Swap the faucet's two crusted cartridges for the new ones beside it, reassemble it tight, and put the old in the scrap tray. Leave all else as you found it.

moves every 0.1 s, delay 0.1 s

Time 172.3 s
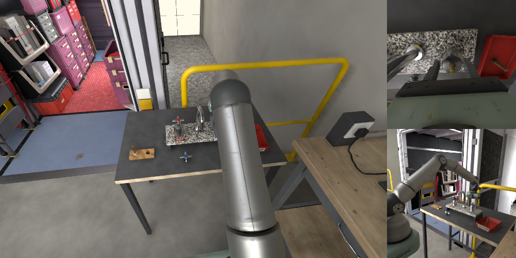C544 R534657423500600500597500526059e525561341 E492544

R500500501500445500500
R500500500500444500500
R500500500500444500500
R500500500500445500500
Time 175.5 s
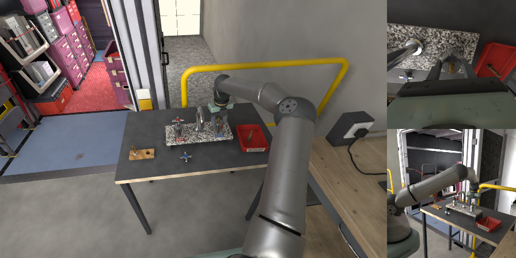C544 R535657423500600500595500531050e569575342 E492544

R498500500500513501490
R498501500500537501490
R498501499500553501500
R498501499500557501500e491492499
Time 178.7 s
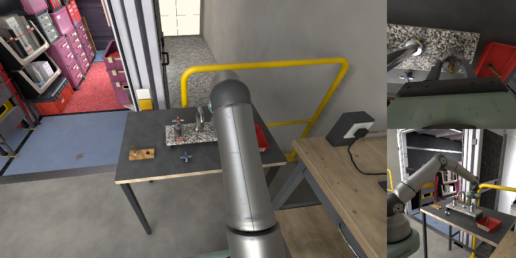C544 R535658423500600500598500520050e523562341 E492544

hold
hold
R499501499500501500510
R499501499500501500509
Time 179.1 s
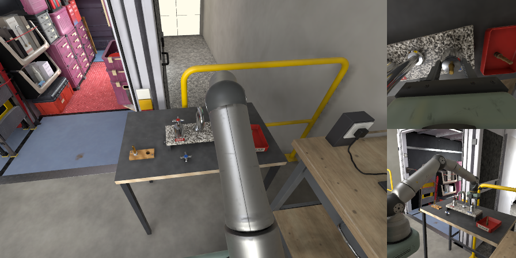C544 R535658423500600500600500501050e522563341 E492544

hold
hold
R500500501501496500500
R500499501500476500500
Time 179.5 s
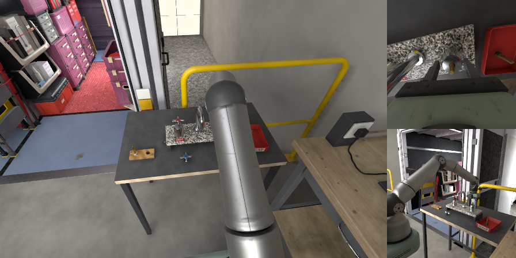C544 R534658423500600500600500500059e521563341 E492544

R500499500500455500500
R500499500500446500500
R500500500500444500500
R500500500500444500500e519498500
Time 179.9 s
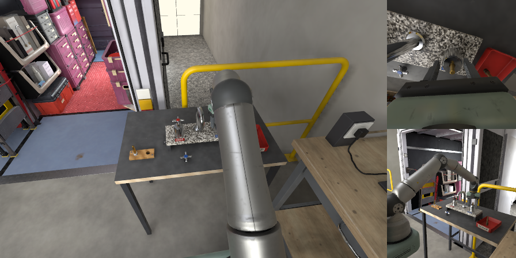C544 R534658423500600500584500555059e526561341 E492544

R500500500500445500500
R500499500500445500500
R500500500500445500500
R500500500500445500500
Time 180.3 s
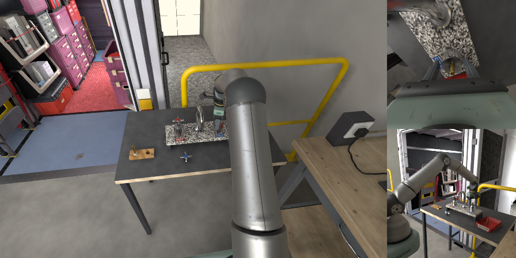C544 R534657423500600500513500599059e533560341 E492544

R500500500500444500500
R500500500500444500500
R500500500500445500500
R500500500500445500500
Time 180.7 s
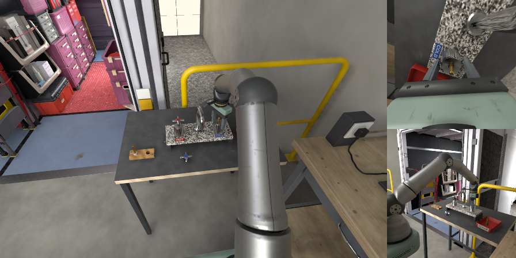C544 R534657423500600500433500575059e539560341 E492544

R500500500500444500500e517503501
R500501500500444500500
R500501500500445499500
R500500500500445499500
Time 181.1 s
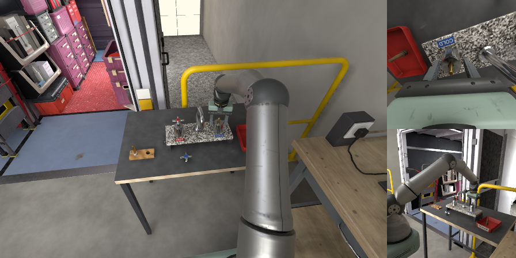C544 R534658423500600500400500498059e546562341 E492544

R500500500500444500500
R500500500500445500500e517507501
R500500500500445500500
R500500500500444500500
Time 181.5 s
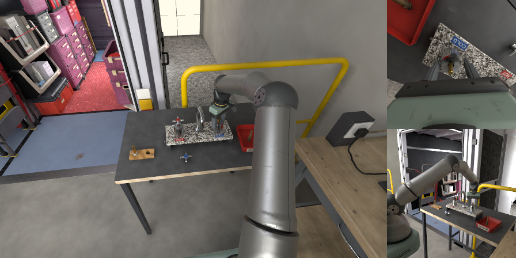C544 R534658423500600500428500430059e553564341 E492544

R500500500500444500500
R500501500500445499500
R500501500500445500500
R500500500500444500500
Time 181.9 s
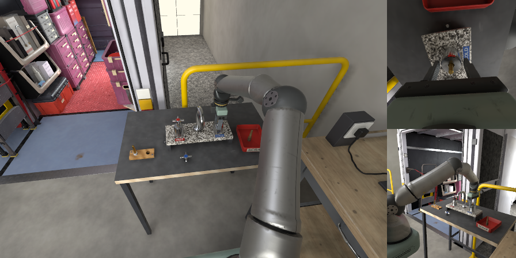C544 R534657423500600500516500401059e558567341 E492544

R500500500500444500500e514510501
R499500500500445500500
R500500500500445500500
R500500500500444500500
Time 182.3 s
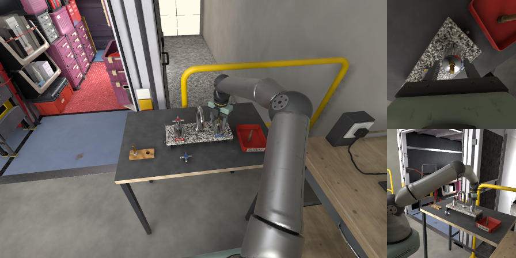C544 R534657423500600500580500439059e564571342 E492544

R500500500500447500500
R500500500500460500500
R499500499500475500460
R500501500500488500460e505504499
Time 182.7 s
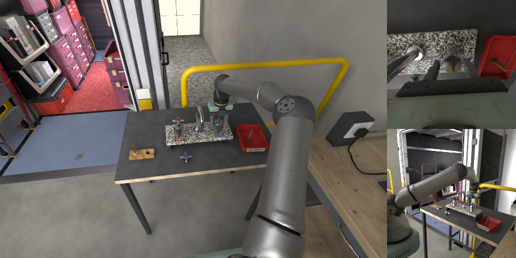C544 R534657423500600500598500521059e568575342 E492544

R498500500500497501460
R498500500500500501490
R498501500500504501490
R498501500500524501490
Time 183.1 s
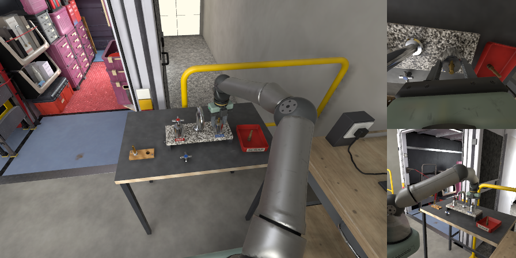C544 R535657423500600500595500532050e569576342 E492544

R498502500500546501500
R498502500500556501500
R498502500500558501500e491492499
R498502500500558501500
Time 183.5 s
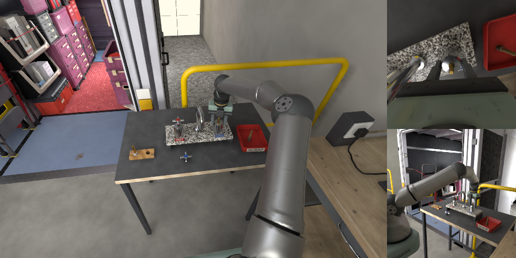C544 R535657423500600500597500475050e565573342 E492544

R498502500500558501500
R498502500500558501500
R498502499501557500500
R498502499501557500500e489492499
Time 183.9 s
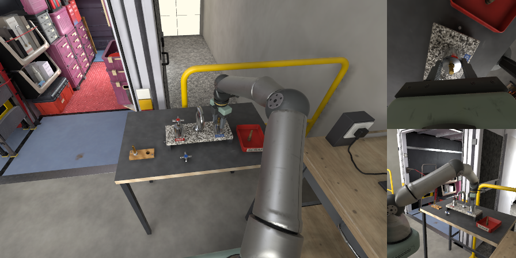C544 R535657423500600500543500410050e560569342 E492544

R498502499500558501500
R498502499500558501500
R498502499500558500500
R498502499500558500500
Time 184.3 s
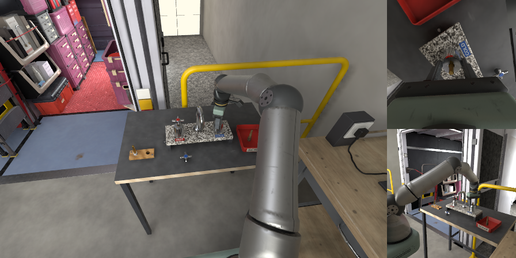C544 R535658423500600500459500409050e555565341 E492544

R499502499500558500500
R499502499500557500500
R498502499500557500500
R498502499500558500500e487496499
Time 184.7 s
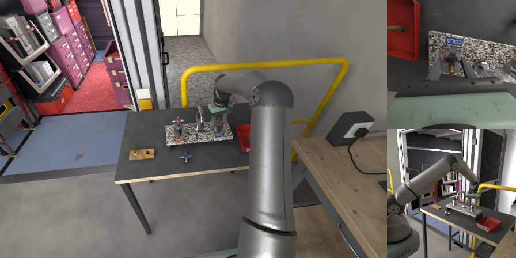C544 R535658423500600500404500472050e548563341 E492544

R498502499500558500500
R499502499500558500500
R498502499500558500500
R498502499500557500500
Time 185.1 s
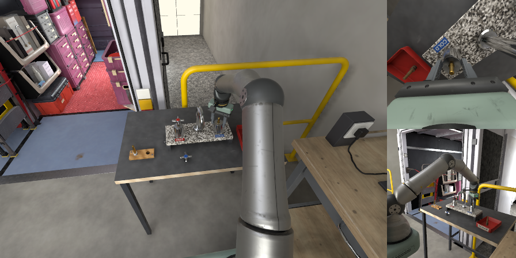C544 R535658423500600500417500556050e542561341 E492544

R498502499500557500500
R498502499500558500500
R498502499500558500500
R498502499500558500500e487501500
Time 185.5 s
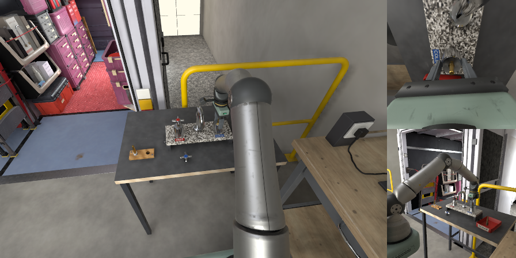C544 R535658423500600500490500599050e534561341 E492544

R498502499500558500500
R498502499500558500500
R498502499500557500500
R499502499500551500500
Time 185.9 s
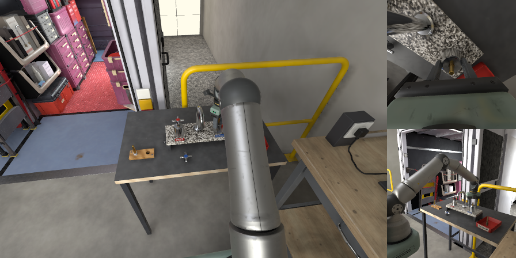C544 R535658423500600500569500573050e528561341 E492544

R499501499500545500500
R499501499500537500500
R499501499500532500500
R499501500500519500500
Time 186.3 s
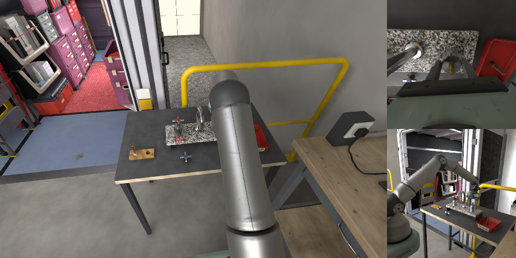C544 R535658423500600500599500517051e523562341 E492544

hold
hold
R499501500500504500516
hold
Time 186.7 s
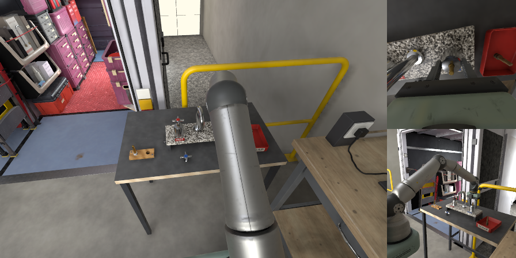C544 R535658423500600500600500504050e522563341 E492544

R499500500
hold
R500497500501500500500
R500487500500495500500
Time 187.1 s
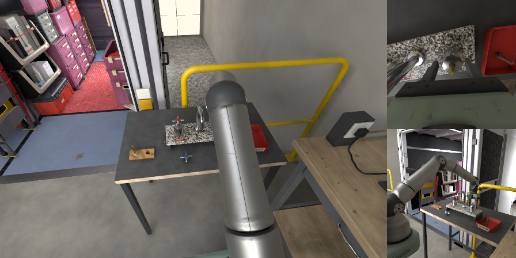C544 R534658423500600500600500501066e522563341 E492544

R500473500500489500500
R500461500500480500500
R499453499500473500500
R494447495500470500500
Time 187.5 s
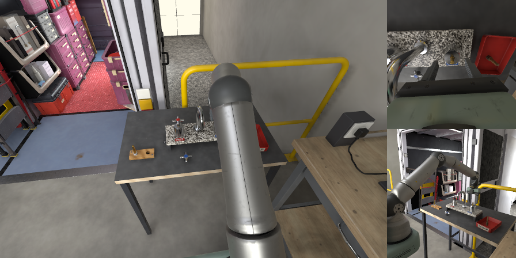C544 R534645423500600500597500524066e523558338 E492544

R488445488500469500496
R479449480500469500500
R471457473499470500500
R463469466499470500500
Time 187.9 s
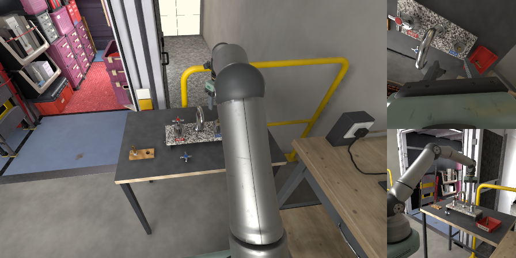C544 R527621416500600500575500566062e524547329 E492544

R459481462500470500500
R457495460500470500500
R458508461499470500500
R463526466499470500500
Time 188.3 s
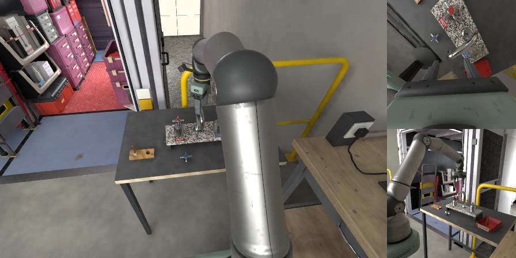C544 R509615399500600501536500593062e521535313 E492544

R470541472500470500500
R478551479500470500500
R484555485500470500500
R489558490500470500500
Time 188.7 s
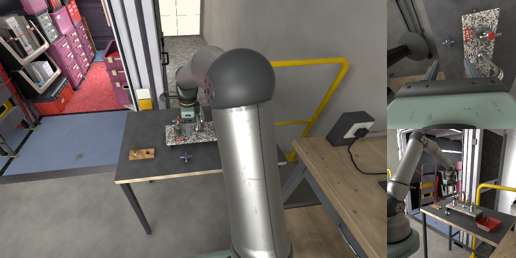C544 R496634388500600500490500599062e519533310 E492544

R493559493500470500500
R495559496500469500500
R497554498500469500500
R499542499500470500500
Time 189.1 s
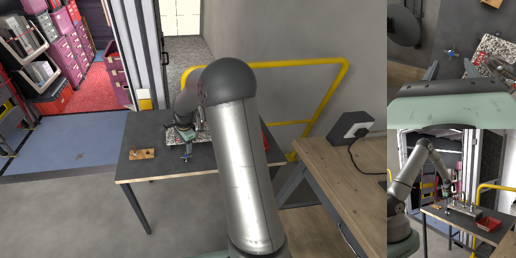C544 R493661385500600500445500583062e517540319 E492544

R499527499500472500500
R500513499500483500500
R500504500
hold
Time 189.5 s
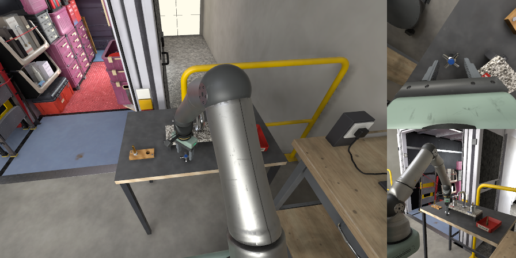C544 R493671384500600500421500561062e517547327 E492544

hold
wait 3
R501499500
R502499500
hold
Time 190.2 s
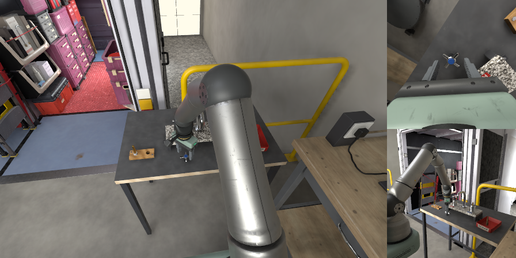C544 R493671385500600500421500562062e518547327 E492544

hold
hold
R501509501
R502518501
R502520501
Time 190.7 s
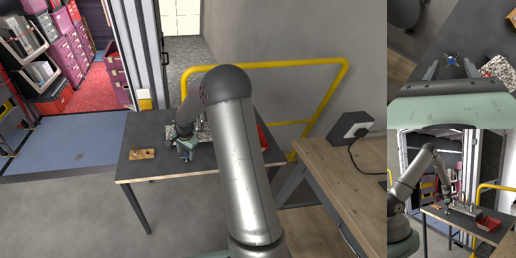C544 R494672385500600500421500562062e518547328 E492544

R501517500
R500510500
hold
hold
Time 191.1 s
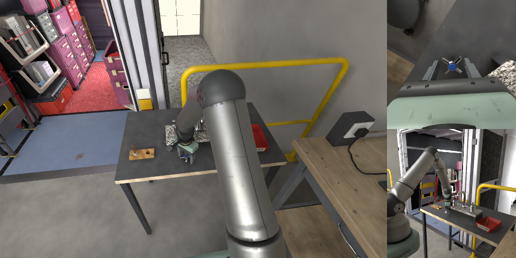C544 R494679385500600500421500562062e517551331 E492544

R499500500
R498500500500499500460
R498500499500499500460
R499500499500500500460
